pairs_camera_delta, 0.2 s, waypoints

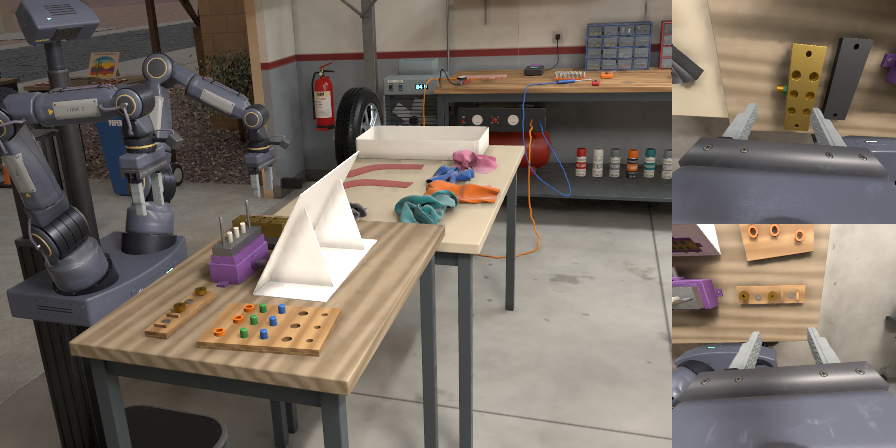R -403 -41 1530, 6 94 33, -28 33 -90, 63. L -222 -104 2151, 7 94 32, -37 33 -87, 74. Base. Camera 723, -6 -94 -33

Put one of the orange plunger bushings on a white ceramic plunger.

R: position x=+45 y=+41 z=+17 rotation rx=-0.3 ry=-2.1 rz=-1.4 grip=-28 | L: position x=+4 y=+15 z=+10 rotation rx=+0.1 ry=+0.2 rz=-0.1 | base forward=+0 left=+0 turn_left=+0.0
